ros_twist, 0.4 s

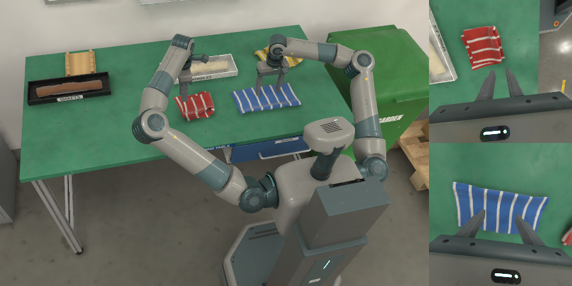R 590 -7 920, 0 0 -100, -1 100 0, 85. L 549 387 1010, 0 0 -100, -100 0 0, 29. Base. Camera -574 588 2195, 58 -18 -80, -24 -97 5

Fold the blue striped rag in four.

right_twist: {linear: {x: -0.008, y: 0.002, z: -0.067}, angular: {x: 0.00, y: 0.00, z: 0.00}}
right_gripper: {position: 0.085}
left_twist: {linear: {x: 0.000, y: 0.000, z: 0.000}, angular: {x: 0.00, y: 0.00, z: 0.00}}
left_gripper: {position: 0.029}
cmd_vel: {linear: {x: 0.000, y: 0.000}, angular: {z: 0.000}}
